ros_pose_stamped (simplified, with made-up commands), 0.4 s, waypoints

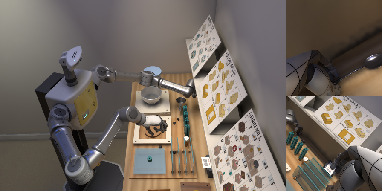R 623 -98 352, 14 10 -99, 80 57 17, 40, tips 14 23 134, 26 79 135, 7 79 135, -11 44 71. L 789 536 16, 5 -11 -99, -94 -35 -1, 18, tips 16 -33 134, 25 -68 135, 6 -67 135, -11 -68 131. Base. Camera 977 -1055 1432, -31 71 -63, 93 36 -6
right_pose: {position: {x: 0.6225, y: -0.0980, z: 0.3520}, orientation: {x: 0.458, y: 0.885, z: 0.077, w: 0.039}}
right_gripper: {position: 0.0396}
right_thumb: {thumb_x: 0.0141, thumb_y: 0.0231, thumb_z: 0.1339}
right_index: {index_x: 0.0259, index_y: 0.0790, index_z: 0.1351}
right_middle: {middle_x: 0.0067, middle_y: 0.0788, middle_z: 0.1352}
right_ring: {ring_x: -0.0107, ring_y: 0.0437, ring_z: 0.0710}
left_pose: {position: {x: 0.7894, y: 0.5362, z: 0.0164}, orientation: {x: 0.820, y: -0.569, z: 0.052, w: 0.032}}
left_gripper: {position: 0.0180}
left_thumb: {thumb_x: 0.0157, thumb_y: -0.0333, thumb_z: 0.1343}
left_index: {index_x: 0.0248, index_y: -0.0677, index_z: 0.1355}
left_middle: {middle_x: 0.0063, middle_y: -0.0673, middle_z: 0.1347}
left_ring: {ring_x: -0.0114, ring_y: -0.0683, ring_z: 0.1313}
base: {forward: 0.0000, left: 0.0000, turn_left: 0.000}

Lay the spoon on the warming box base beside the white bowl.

right_pose: {position: {x: 0.6226, y: -0.0977, z: 0.3522}, orientation: {x: 0.458, y: 0.885, z: 0.077, w: 0.039}}
right_gripper: {position: 0.0399}
right_thumb: {thumb_x: 0.0144, thumb_y: 0.0237, thumb_z: 0.1338}
right_index: {index_x: 0.0256, index_y: 0.0794, index_z: 0.1352}
right_middle: {middle_x: 0.0074, middle_y: 0.0782, middle_z: 0.1353}
right_ring: {ring_x: -0.0107, ring_y: 0.0437, ring_z: 0.0707}
left_pose: {position: {x: 0.7887, y: 0.5366, z: 0.0155}, orientation: {x: 0.821, y: -0.568, z: 0.051, w: 0.035}}
left_gripper: {position: 0.0046}
left_thumb: {thumb_x: 0.0171, thumb_y: -0.0406, thumb_z: 0.1343}
left_index: {index_x: 0.0248, index_y: -0.0588, index_z: 0.1356}
left_middle: {middle_x: 0.0064, middle_y: -0.0608, middle_z: 0.1352}
left_ring: {ring_x: -0.0113, ring_y: -0.0603, ring_z: 0.1314}
